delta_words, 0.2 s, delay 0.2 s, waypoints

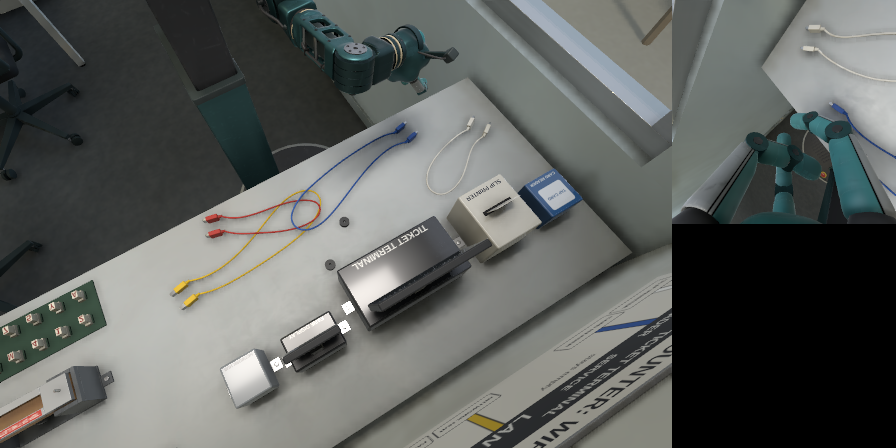R 151 621 596, 43 82 38, -61 58 -54, 27, tips 0 30 107, 15 9 153, -15 9 153. Base. Camera 798, -4 93 37, 100 5 0

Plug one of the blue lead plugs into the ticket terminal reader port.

R left 7 down 8 near 16 ccw 1 close 1t500500500i500500500m500500500 B500500500
